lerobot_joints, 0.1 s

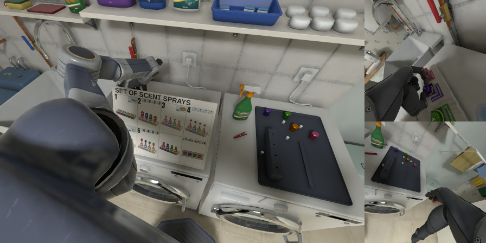R joints 96 49 -58 131 62 -101 11, 344 -342 255, 0 0 -100, 100 0 0, 96, tips 15 -12 123, 21 106 124, 4 106 125, -13 107 122, -28 104 102. L joints 63 87 -122 54 67 -68 107, 458 636 84, 0 0 -100, 21 -98 0, 2, tips 8 -35 107, 26 -59 109, 7 -45 70, -10 -41 62, -22 -41 56. Torso joints 672. Base. Head 39 52. Camera 91 48 676, 48 39 -79, 63 -78 0
{"right_j1.pos": 95.6, "right_j2.pos": 49.3, "right_j3.pos": -58.0, "right_j4.pos": 131.4, "right_j5.pos": 61.6, "right_j6.pos": -101.0, "right_j7.pos": 10.6, "right_grip.pos": 100, "right_thumb_x.pos": 15.0, "right_thumb_y.pos": -12.1, "right_thumb_z.pos": 123.1, "right_index_x.pos": 21.1, "right_index_y.pos": 105.7, "right_index_z.pos": 124.2, "right_middle_x.pos": 4.0, "right_middle_y.pos": 106.3, "right_middle_z.pos": 125.3, "right_ring_x.pos": -12.5, "right_ring_y.pos": 106.7, "right_ring_z.pos": 121.6, "right_little_x.pos": -28.1, "right_little_y.pos": 104.4, "right_little_z.pos": 102.2, "left_j1.pos": 62.5, "left_j2.pos": 86.9, "left_j3.pos": -122.3, "left_j4.pos": 53.8, "left_j5.pos": 67.2, "left_j6.pos": -68.1, "left_j7.pos": 107.4, "left_grip.pos": 3, "left_thumb_x.pos": 8.4, "left_thumb_y.pos": -34.9, "left_thumb_z.pos": 106.9, "left_index_x.pos": 26.3, "left_index_y.pos": -59.2, "left_index_z.pos": 109.0, "left_middle_x.pos": 6.6, "left_middle_y.pos": -45.4, "left_middle_z.pos": 70.0, "left_ring_x.pos": -9.7, "left_ring_y.pos": -41.0, "left_ring_z.pos": 62.5, "left_little_x.pos": -21.5, "left_little_y.pos": -40.6, "left_little_z.pos": 56.0, "t1.pos": 671.5, "forward.pos": 0.0, "left.pos": 0.0, "turn_left.pos": 0.0, "pan.pos": 39.0, "tilt.pos": 51.9}

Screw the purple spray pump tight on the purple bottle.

{"right_j1.pos": 95.5, "right_j2.pos": 49.3, "right_j3.pos": -58.0, "right_j4.pos": 131.4, "right_j5.pos": 61.6, "right_j6.pos": -101.0, "right_j7.pos": 10.6, "right_grip.pos": 100, "right_thumb_x.pos": 14.9, "right_thumb_y.pos": -12.0, "right_thumb_z.pos": 123.1, "right_index_x.pos": 21.1, "right_index_y.pos": 105.6, "right_index_z.pos": 124.3, "right_middle_x.pos": 3.9, "right_middle_y.pos": 106.3, "right_middle_z.pos": 125.3, "right_ring_x.pos": -12.6, "right_ring_y.pos": 106.7, "right_ring_z.pos": 121.6, "right_little_x.pos": -28.2, "right_little_y.pos": 104.3, "right_little_z.pos": 102.2, "left_j1.pos": 62.5, "left_j2.pos": 86.7, "left_j3.pos": -122.3, "left_j4.pos": 53.8, "left_j5.pos": 67.2, "left_j6.pos": -68.0, "left_j7.pos": 107.4, "left_grip.pos": 2, "left_thumb_x.pos": 5.4, "left_thumb_y.pos": -33.9, "left_thumb_z.pos": 106.9, "left_index_x.pos": 29.3, "left_index_y.pos": -59.2, "left_index_z.pos": 108.0, "left_middle_x.pos": 6.6, "left_middle_y.pos": -45.4, "left_middle_z.pos": 70.1, "left_ring_x.pos": -9.7, "left_ring_y.pos": -41.0, "left_ring_z.pos": 62.7, "left_little_x.pos": -21.2, "left_little_y.pos": -40.6, "left_little_z.pos": 56.0, "t1.pos": 671.5, "forward.pos": 0.0, "left.pos": 0.1, "turn_left.pos": 0.0, "pan.pos": 39.0, "tilt.pos": 51.9}
